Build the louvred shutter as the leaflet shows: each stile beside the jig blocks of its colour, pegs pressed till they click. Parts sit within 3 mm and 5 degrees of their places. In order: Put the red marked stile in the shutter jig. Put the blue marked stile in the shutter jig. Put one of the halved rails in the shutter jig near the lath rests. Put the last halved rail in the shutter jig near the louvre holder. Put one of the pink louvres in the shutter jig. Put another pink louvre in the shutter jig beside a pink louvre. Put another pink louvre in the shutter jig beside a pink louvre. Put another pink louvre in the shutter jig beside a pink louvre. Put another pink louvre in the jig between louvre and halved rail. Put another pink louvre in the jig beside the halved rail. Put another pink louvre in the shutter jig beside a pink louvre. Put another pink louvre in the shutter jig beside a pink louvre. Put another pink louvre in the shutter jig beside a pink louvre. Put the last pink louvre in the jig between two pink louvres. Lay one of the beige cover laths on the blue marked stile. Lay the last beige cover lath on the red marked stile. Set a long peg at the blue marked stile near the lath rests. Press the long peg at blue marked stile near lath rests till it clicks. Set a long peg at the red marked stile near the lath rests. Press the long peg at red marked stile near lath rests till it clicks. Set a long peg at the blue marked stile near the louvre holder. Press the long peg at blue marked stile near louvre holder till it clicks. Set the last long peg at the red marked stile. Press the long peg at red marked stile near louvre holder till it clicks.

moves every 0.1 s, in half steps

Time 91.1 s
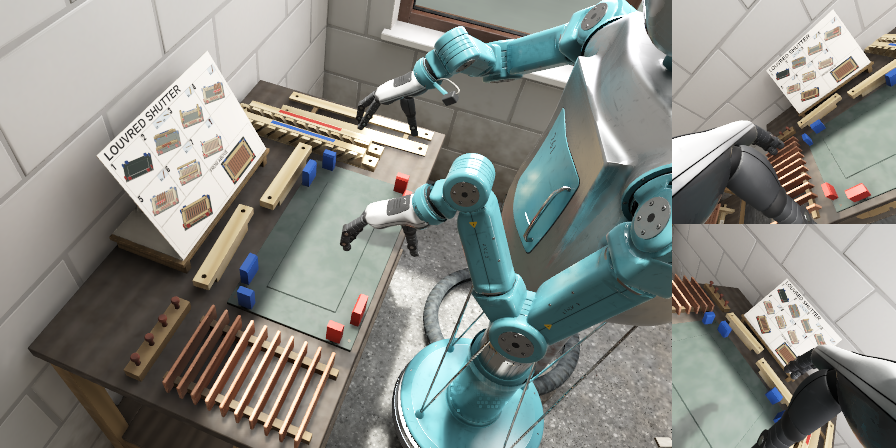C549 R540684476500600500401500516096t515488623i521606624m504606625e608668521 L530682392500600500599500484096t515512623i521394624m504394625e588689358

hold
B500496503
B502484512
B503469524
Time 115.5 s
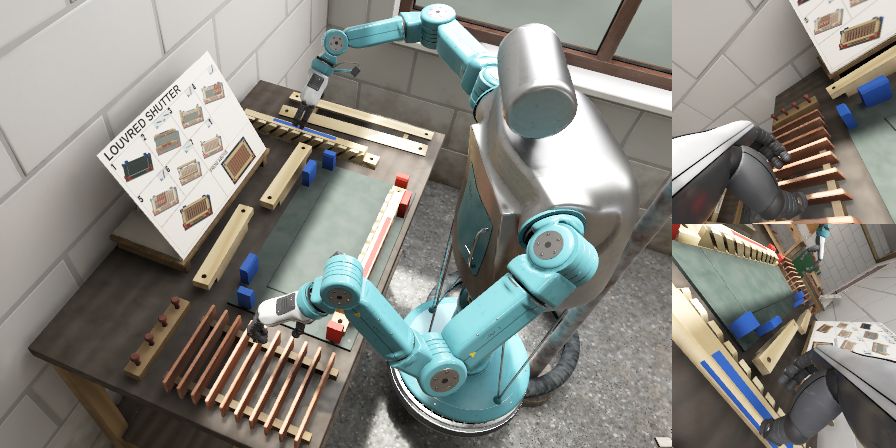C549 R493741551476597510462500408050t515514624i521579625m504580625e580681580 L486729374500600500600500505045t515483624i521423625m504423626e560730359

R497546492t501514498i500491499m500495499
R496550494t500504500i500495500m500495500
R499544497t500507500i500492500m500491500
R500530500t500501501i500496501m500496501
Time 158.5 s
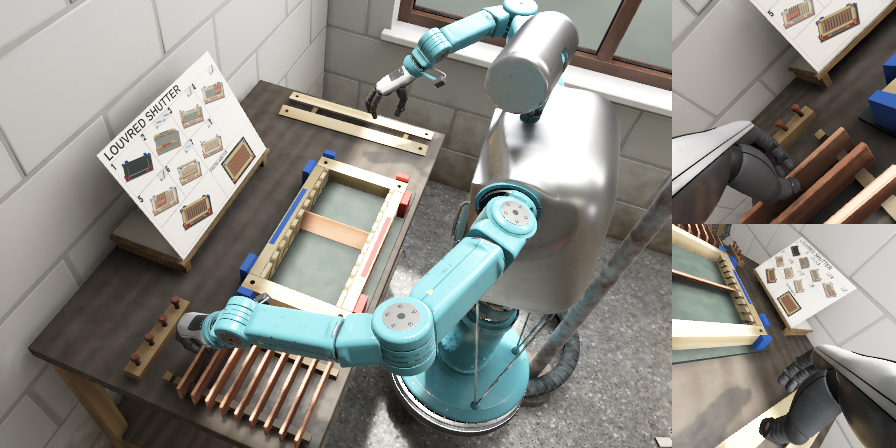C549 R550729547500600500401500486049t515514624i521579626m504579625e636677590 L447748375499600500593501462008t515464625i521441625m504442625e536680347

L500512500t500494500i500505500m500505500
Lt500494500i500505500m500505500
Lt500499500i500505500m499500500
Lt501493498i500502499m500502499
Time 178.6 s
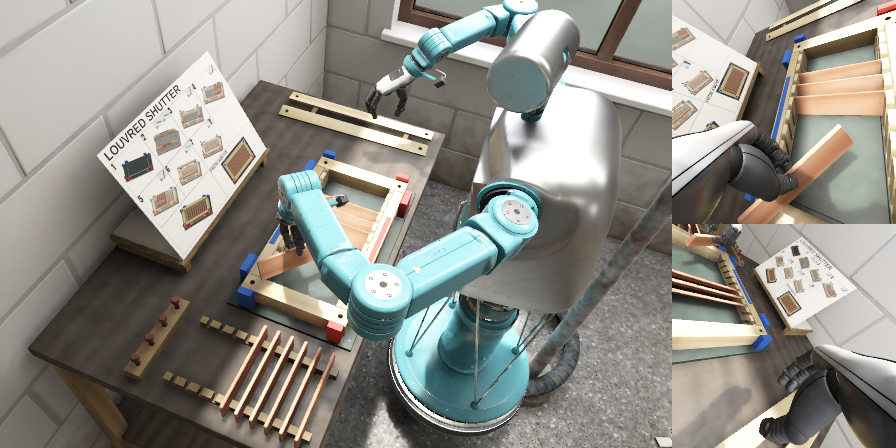C549 R550729547500600500401500486049t515514624i521579626m504579625e635676590 L494733431515593467540464416002t515461624i521444625m504443625e526674358

L564506621482540491500e437484610
L565506619483540494500e445480626
L565506619482538496500e455482638
L563506618482538496500e466490646
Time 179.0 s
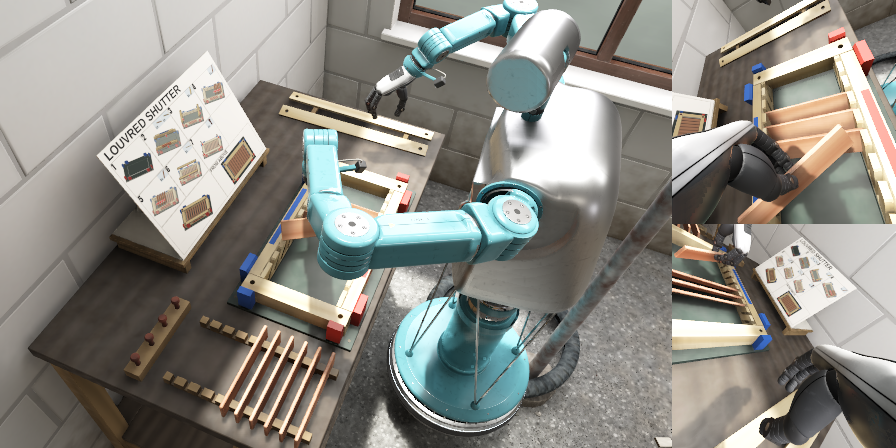C549 R550729547500600500401500486049t515514624i521579626m504579625e635676590 L506734452508588453517452414002t515461624i521444625m504443625e514671383

L565506619481540498500e481494653
L565506619480540500500e497496660
L567508620481540502500e514500662
L568508618481540502500e531506659
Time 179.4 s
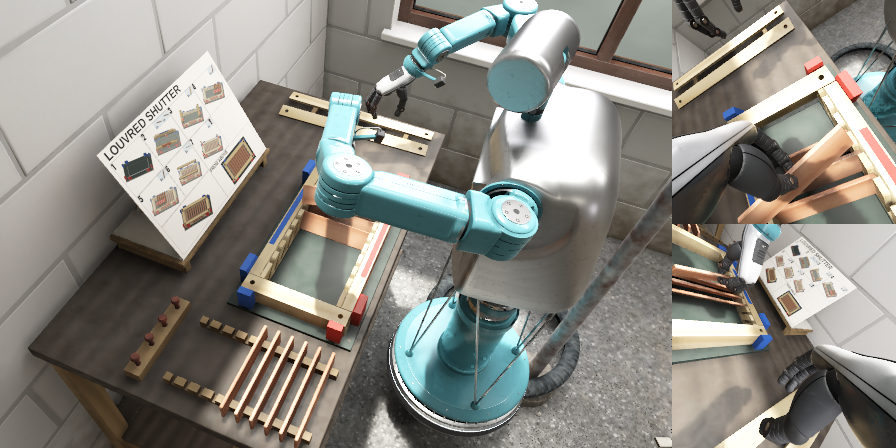C549 R550729547500600500401500486049t515514624i521579626m504579625e635676590 L520735480491579439490439422002t515461624i521444625m504443625e513670416

L566508613483540503500e548506651
L562508607482538505500e560522639
L548512580487530505500e552536600
L527522537492518503500e527546550
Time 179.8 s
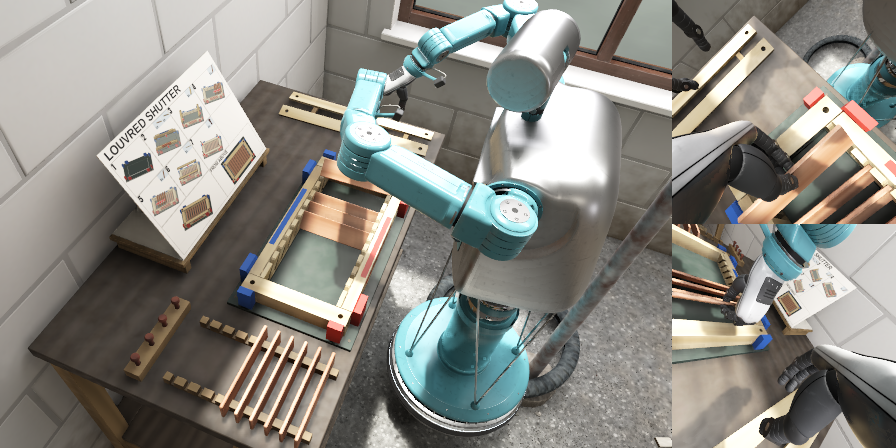C549 R550729547500600500401500486049t515514624i521579626m504579625e635676590 L531737499475571435474430434002t515461624i521444625m504443625e523674444

L506522507e506534512
L499512497499504502500e499518497
hold
hold
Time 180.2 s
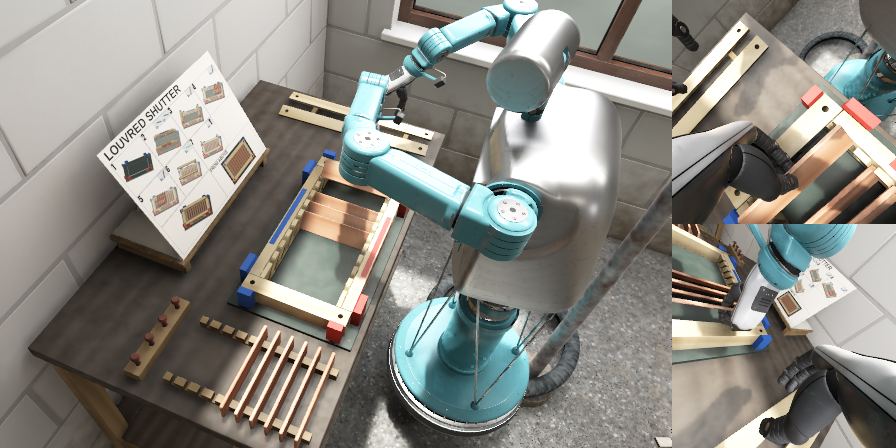C549 R550729547500600500401500486049t515514624i521579626m504579625e636676590 L531739498472570434473429435002t515461624i521444625m504443625e524679446

hold
L499502497505500498500
L498506495508500497500e486514478
L496510489508500497500
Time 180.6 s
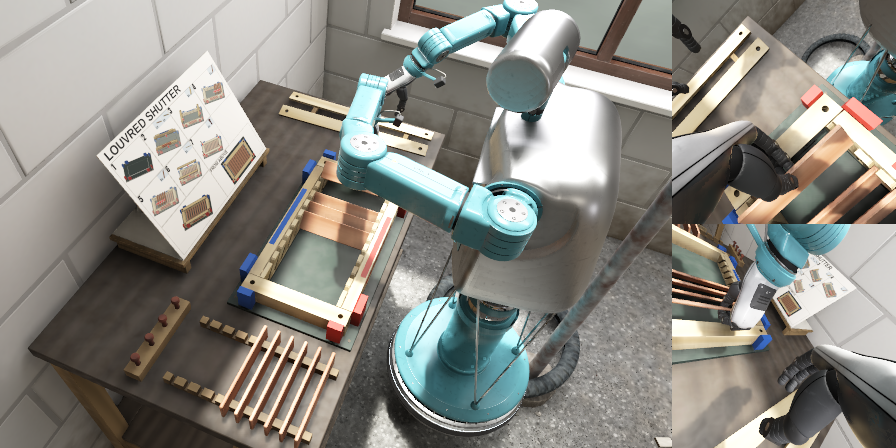C549 R550729547500600500401500486049t515514624i521579626m504579625e636676590 L531740498473573437472432432002t515461624i521444625m504443625e523680444

L493512486505500498500e486522478
L493514486e489518481
L495514487e492514485
L495514487
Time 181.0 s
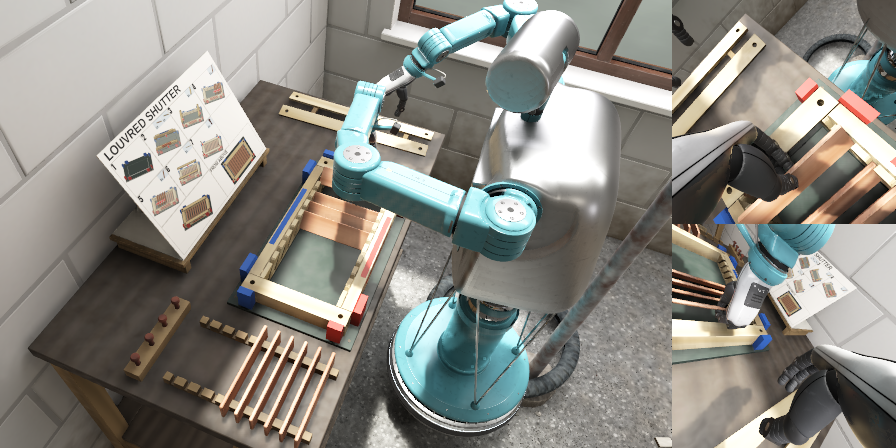C549 R550729547500600500401500486049t515514624i521579626m504579625e636676590 L529743495474574439472433431002t515461624i521444625m504443625e521684440

L494510488
L496506494
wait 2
Lt501489496i500507497m500504498
L500498500t500496499i500503499m500501499
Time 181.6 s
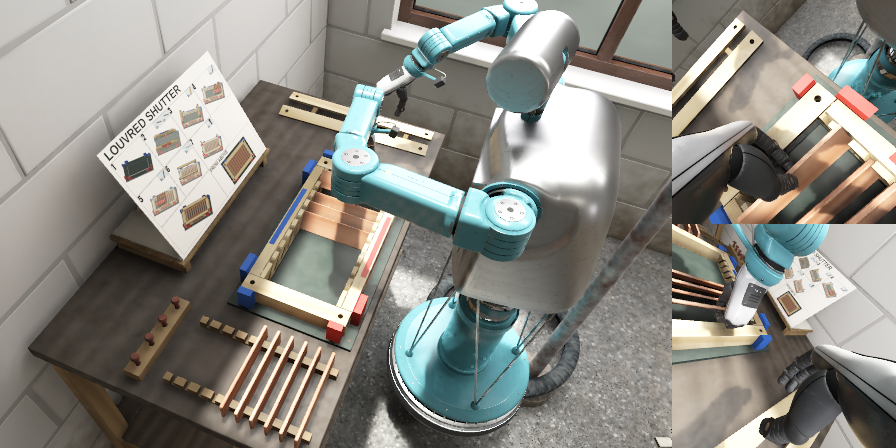C549 R550729547500600500401500486049t515514624i521579626m504579625e636676590 L529744494474574439472433431002t515461624i521444625m504444625e520684438

L500496500t500501500i500499500m500499500
L500494500t500501500i500499500m500499500
Lt500502500i500498500m500498500
L501494503t500502500i500498500m500497500
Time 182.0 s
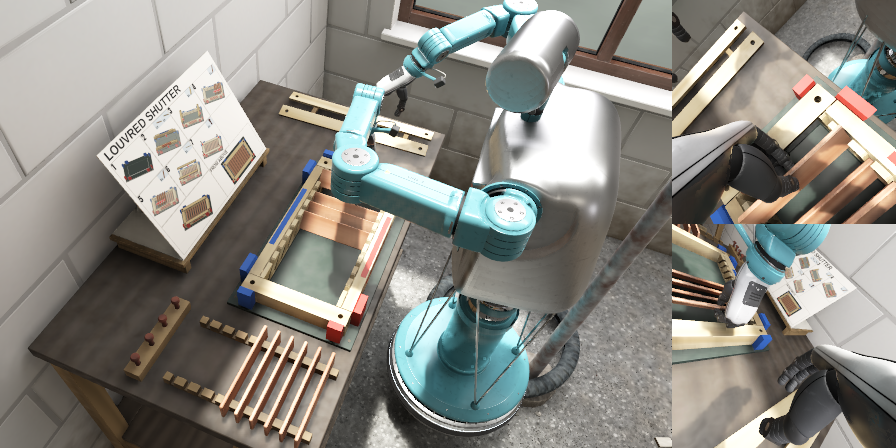C549 R550729547500600500401500486049t515514624i521579626m504579625e636676590 L529743494474574439472433431006t515463624i521442625m504442625e520684438

L504484506t500503500i500497500m500497500
L504468511
L503446508502498501500t500503500i500498500m500498500
L495432496505492498500m500499500
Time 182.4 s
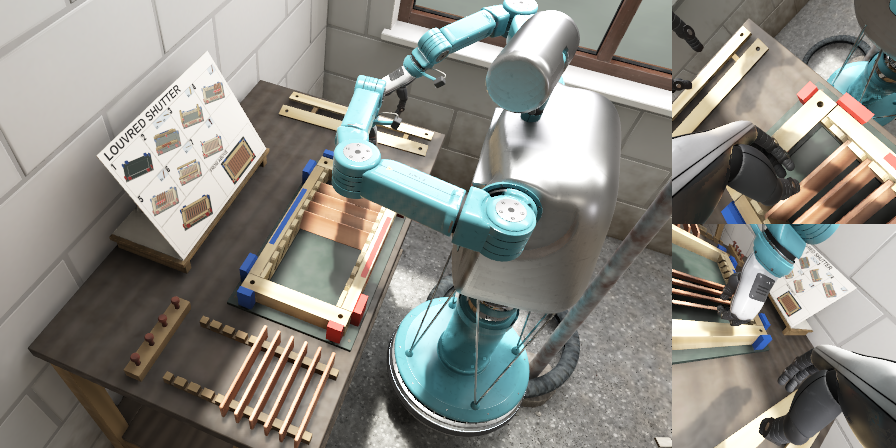C549 R550729547500600500401500486049t515514624i521579626m504579625e636676590 L529738495474574439472433431011t514466624i521439625m504439625e520681439

L475452450511478496500t501502500i500499500
L450484404516464494500e451496375
L438504378518458495500e454506341
L437508375518458495500e471512336
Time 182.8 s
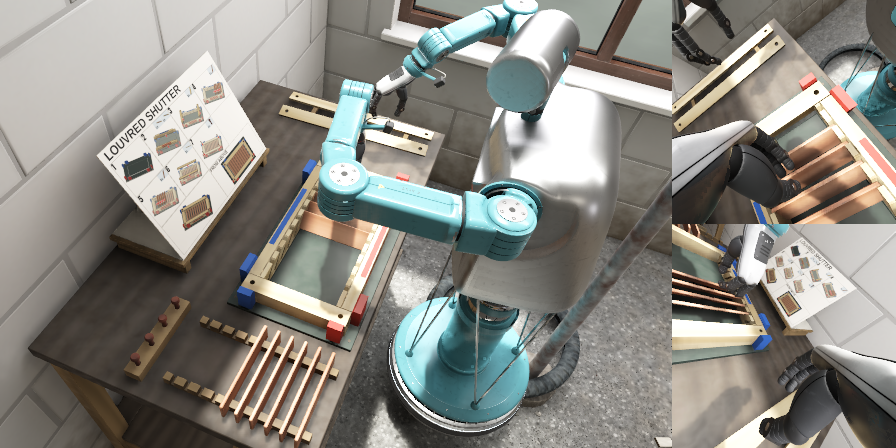C549 R550729547500600500401500486049t515514624i521579626m504579625e636676590 L522731479489581443487442420014t515468624i521438625m504438625e512679417

L439510376519458498500e489516336
L437508375519458498500e508514338
L438508373518456500500e527512340
L440508374519456502500e544510346
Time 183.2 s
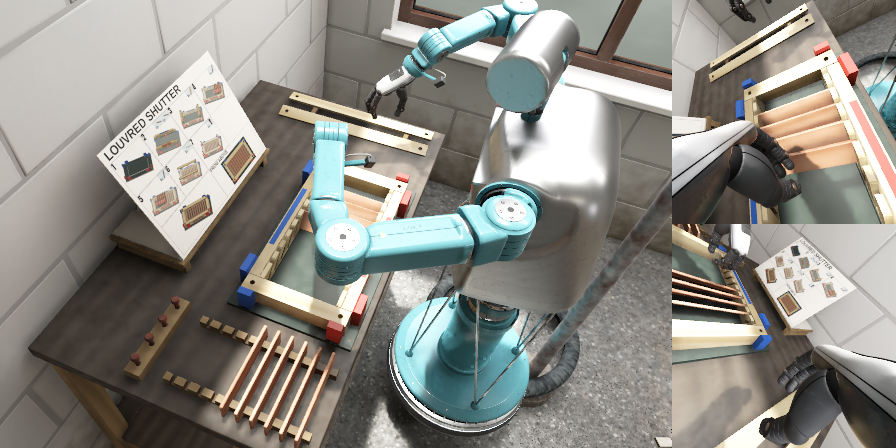C549 R550729547500600500401500486049t515514624i521579626m504579625e636676590 L510733454506589454512454412014t515468624i521438625m504438625e513682383

L440510374518458504500e557508361
L440510374518458504500e568506371
L443508373517458506500e577502384
L443510373516458508500e581498399
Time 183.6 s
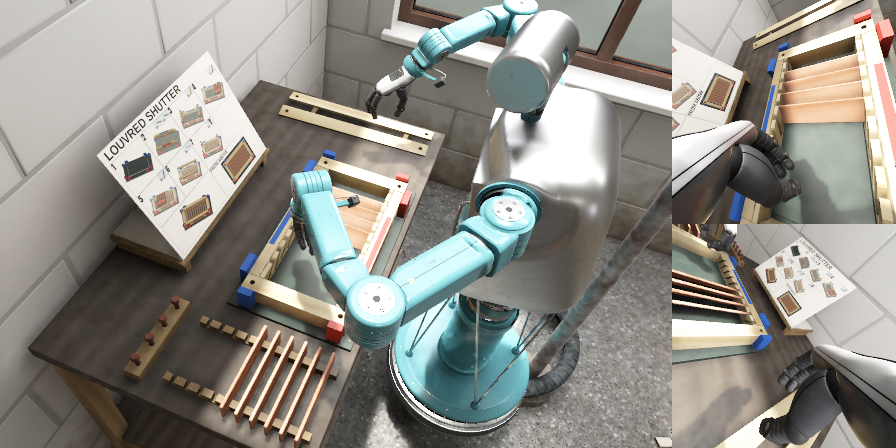C549 R550729547500600500401500486049t515514624i521579626m504579625e636676590 L498735429514594470540467415014t515468624i521438625m504438625e527683356

L443508373515458510500
L443510373515458511500
L442510375514458513500
L444510376514458513500
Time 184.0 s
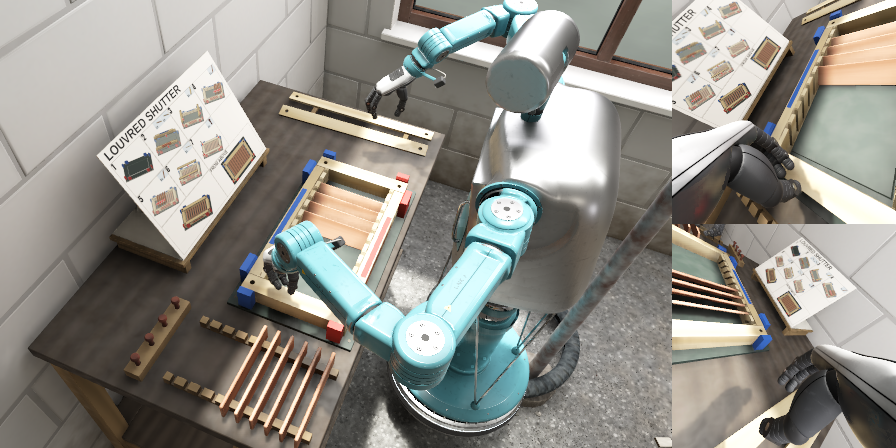C549 R550729547500600500401500486049t515514624i521579626m504579625e636676590 L487737406514598484563478426014t515468624i521438625m504438625e544682340

L444510376513458515500
L444510376512458517500
L447510382510460516500
L454508392508464515500
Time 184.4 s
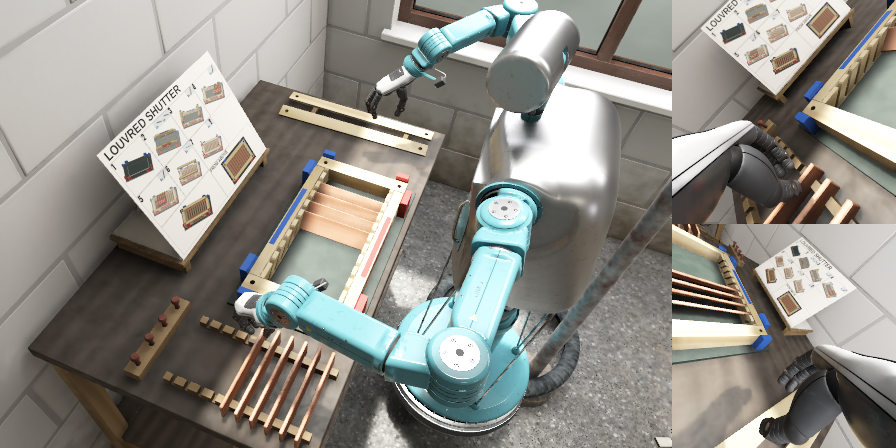C549 R550729547500600500401500486049t515514624i521579626m504579625e636676590 L474740378506600498586494450014t515468624i521438625m504438625e555680334

L465506419506472512500
L479504450503482508500
L491502478
hold
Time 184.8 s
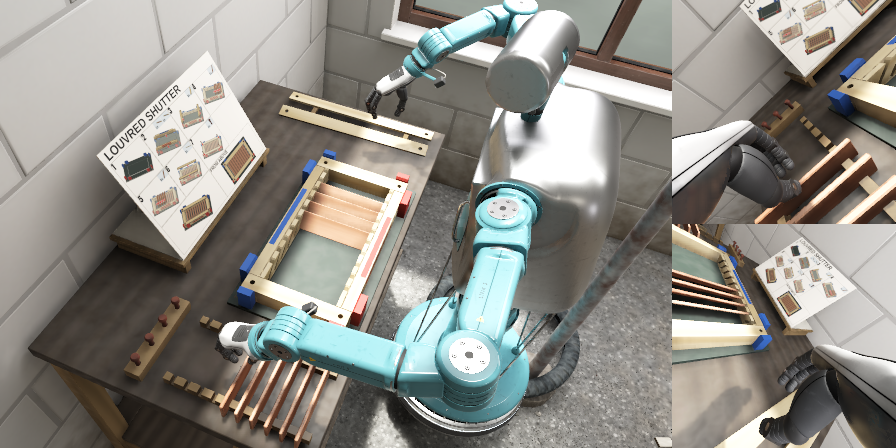C549 R550729547500600500401500486049t515514624i521579626m504579625e636676590 L469740366500600501593500462014t515468624i521438625m504438625e557679333

hold
L500500500
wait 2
L497512501
L497524501
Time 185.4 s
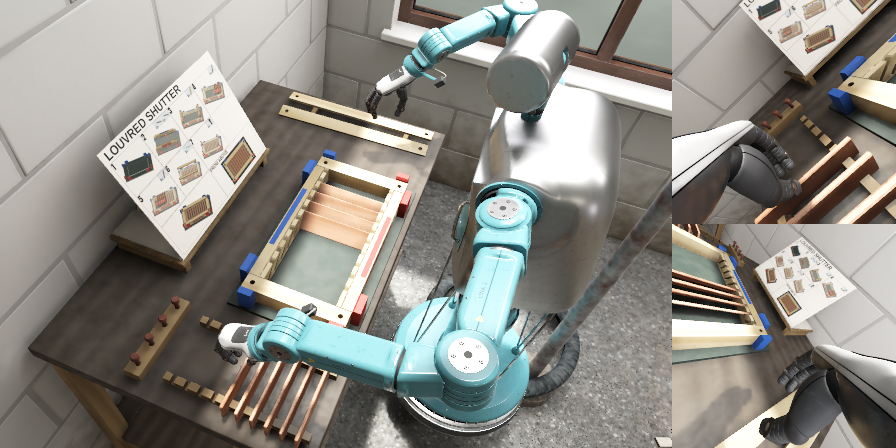C549 R550729547500600500401500486049t515514624i521579626m504579625e636676590 L468742366500600501592500462014t515468624i521438625m504438625e557680333

L498534499
L498534499t500497500i500502500m500503500
L500528500t500495500i500505500m500505500
L502522501t500495500m500505500
